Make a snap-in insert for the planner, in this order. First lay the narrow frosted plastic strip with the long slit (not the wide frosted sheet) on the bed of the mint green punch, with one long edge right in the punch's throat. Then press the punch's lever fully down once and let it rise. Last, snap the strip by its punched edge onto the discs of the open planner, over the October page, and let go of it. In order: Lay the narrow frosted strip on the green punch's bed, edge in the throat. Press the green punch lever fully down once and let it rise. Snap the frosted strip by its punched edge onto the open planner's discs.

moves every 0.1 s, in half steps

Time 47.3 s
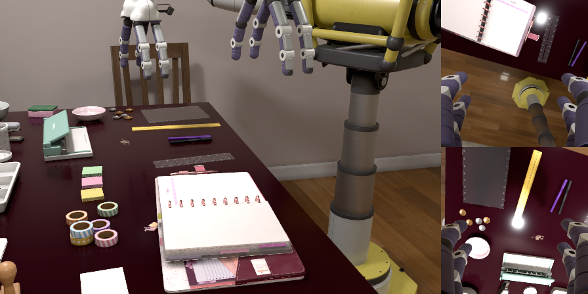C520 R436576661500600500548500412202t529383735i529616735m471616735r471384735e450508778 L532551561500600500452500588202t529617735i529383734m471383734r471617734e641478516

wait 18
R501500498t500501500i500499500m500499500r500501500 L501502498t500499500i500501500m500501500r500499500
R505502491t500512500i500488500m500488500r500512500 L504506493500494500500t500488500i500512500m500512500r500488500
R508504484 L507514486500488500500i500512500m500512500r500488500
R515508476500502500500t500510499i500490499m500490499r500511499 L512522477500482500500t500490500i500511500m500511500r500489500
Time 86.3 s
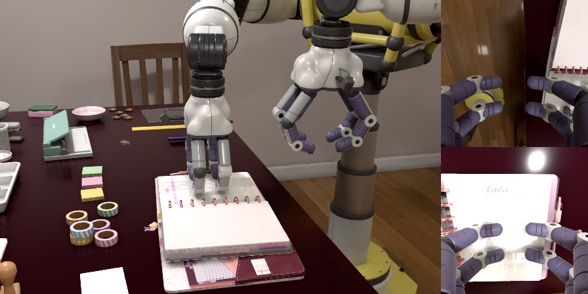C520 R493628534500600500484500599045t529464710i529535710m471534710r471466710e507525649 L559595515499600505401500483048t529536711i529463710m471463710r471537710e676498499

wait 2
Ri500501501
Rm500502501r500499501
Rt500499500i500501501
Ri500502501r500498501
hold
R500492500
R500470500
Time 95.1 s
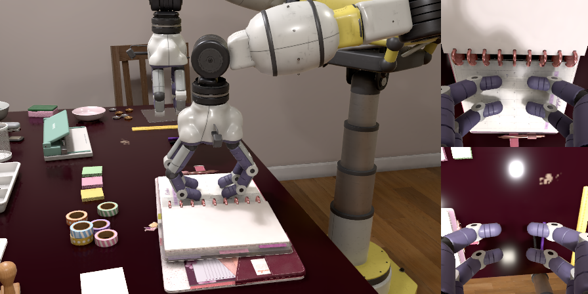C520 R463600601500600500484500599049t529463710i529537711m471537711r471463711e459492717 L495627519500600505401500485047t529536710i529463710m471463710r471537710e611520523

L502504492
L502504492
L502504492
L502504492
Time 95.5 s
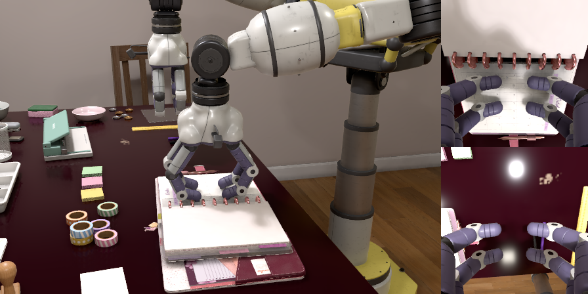C520 R463600601500600500484500599049t529463710i529537711m471537711r471463711e459492717 L495627518500600505401500485048t529536710i529463710m471463710r471537710e611520523

L504504493
L503504495
hold
hold
L501504498
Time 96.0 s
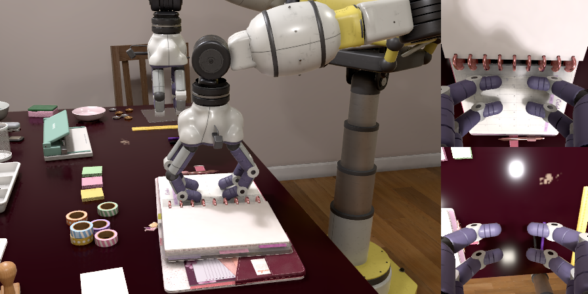C520 R463600601500600500484500599049t529463710i529537711m471537711r471463711e459492717 L495627517500600505401500485048t529536710i529463710m471463710r471537710e611520523

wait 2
L501508498
L501512498i500498502
L501514498t500501500i500498503
L501516498
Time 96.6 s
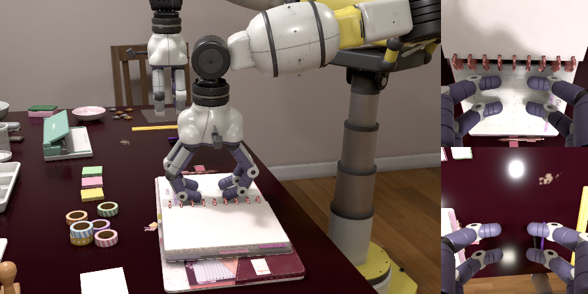C520 R463600601500600500484500599049t529463710i529537711m471537711r471463711e459492717 L495628517500600504401500485048t529536710i529462710m471463710r471537710e611520523

L503516499t500501501i500499503
hold
L501516498
Li500499504
hold
L501520498
L501524498
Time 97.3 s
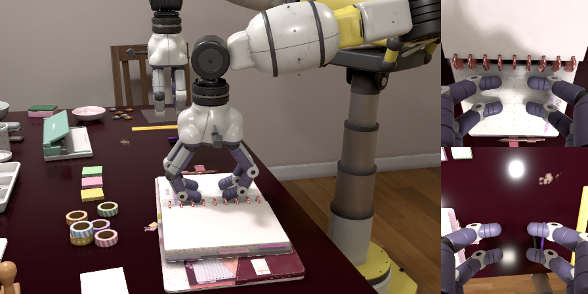C520 R463600601500600500484500599049t529463710i529537711m471537711r471463711e459492717 L495628517500600503401500485048t529536710i529463710m471463710r471537710e610520523

hold
Lt500501502
hold
hold
L503528499t500502502
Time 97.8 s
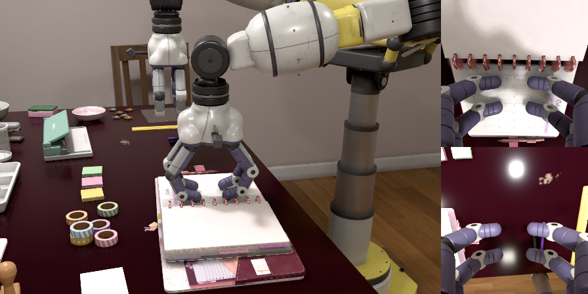C520 R463600601500600500484500599049t529463710i529537711m471537711r471463711e459492717 L495628517500600503401500484048t529536710i529463710m471463710r471537710e610520523

L503532499
Li500499504
Li500499505
hold
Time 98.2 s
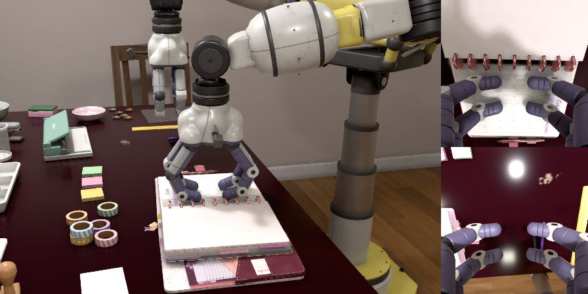C520 R463600602500600500484500599049t529463710i529537711m471537711r471463711e459492717 L495628517500600502401500484048t529537710i529463710m471463710r471537710e611520523

Lt500502503
L502530496
L502524496
L502516496t500502503i500499505
L501510498i500499505
L501504498i500499505
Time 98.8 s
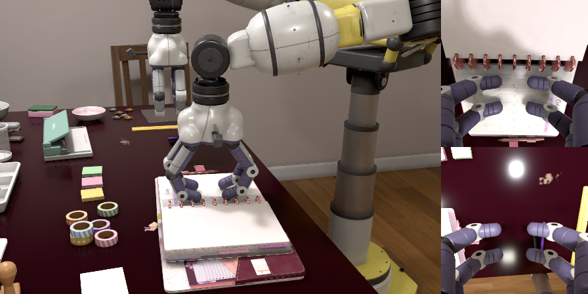C520 R463600601500600500484500599049t529463710i529537711m471537711r471463711e459493717 L495627517500600503401500484048t529536711i529463711m471463710r471537710e611520523

L502504501
L501506503
L500508504t500500499i500498502
L499508506
Lt500499498i500498501
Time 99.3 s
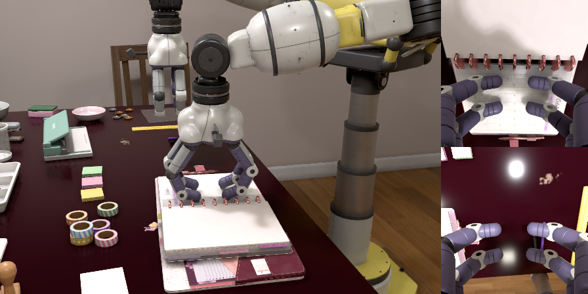C520 R463600601500600500484500599049t529463710i529537711m471537711r471463711e459492716 L496627517500600504401501485048t529538712i529464713m471463710r471537710e611520523

Li500497501
Li500497500
hold
L501502503t500501504i500491513m500494512r500506512
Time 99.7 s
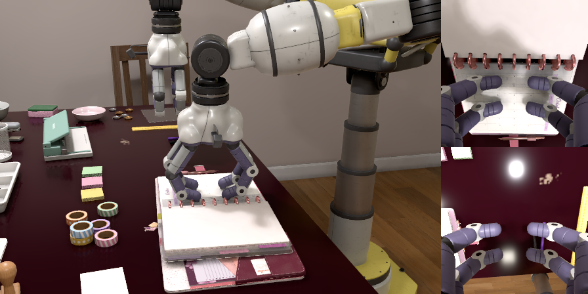C520 R463600601500600500484500599049t529463710i529537711m471537711r471463711e459492717 L495627518500600504401501485048t529537711i529463711m471463711r471537711e611520523

L501486503t500507518i500486525m500491522r500509522
L503466504t500513523i500485526m500493518
L502458510i500485519m500495511r500505511
L502450517i500482511m500496505r500504505
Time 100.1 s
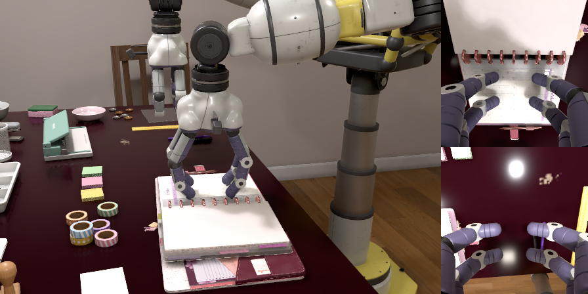C520 R463600601500600500484500599049t529463710i529537711m471537711r471463711e459492717 L495619519500600504401500485074t529550735i529450739m471452733r471548733e611516523

L498436530t500505502i500491503
L494430542t500501500i500500497m500498501r500502501
L494442546t500499499i500504494
L494456537i500504495
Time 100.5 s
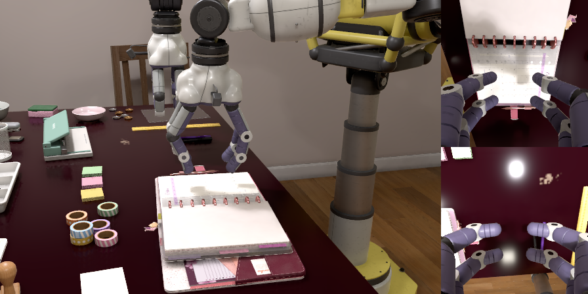C520 R463600601500600500484500599049t529463710i529537711m471537711r471463711e459492716 L494606527499600504401499485076t529551735i529449736m471449735r471550735e612509523

L498476521
hold
hold
L500502500
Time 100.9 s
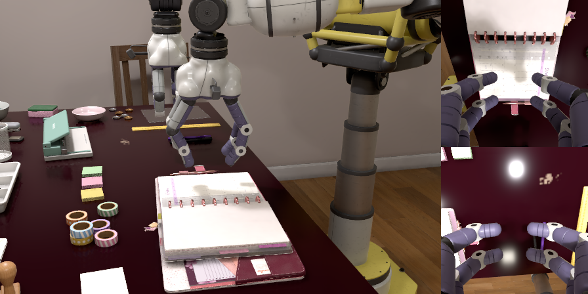C520 R463600601500600500484500599049t529463710i529537711m471537711r471463711e459492717 L494604529499600505401500485075t529550735i529450734m471449735r471550735e612507524

hold
hold
hold
hold
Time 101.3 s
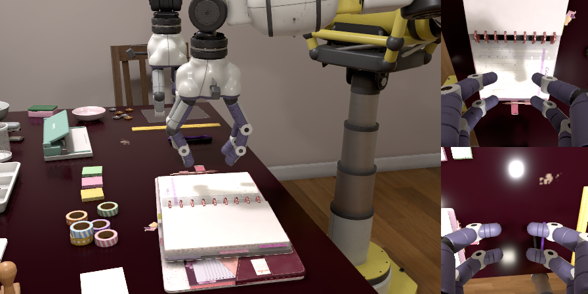C520 R463600601500600500484500599049t529463710i529537711m471537711r471463711e459492717 L494604529499600505401500485075t529550735i529450734m471449735r471550735e612507524

hold
hold
hold
hold
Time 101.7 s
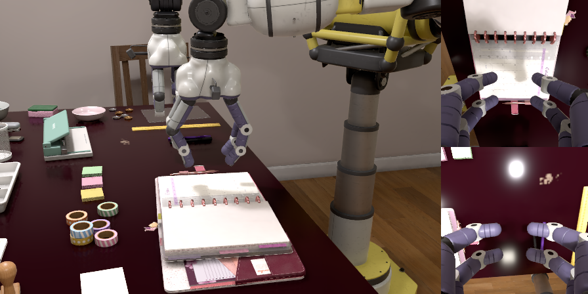C520 R463600601500600500484500599049t529463710i529537711m471537711r471463711e459492717 L494604529499600505401500485075t529550735i529450734m471449735r471550735e612507524

done
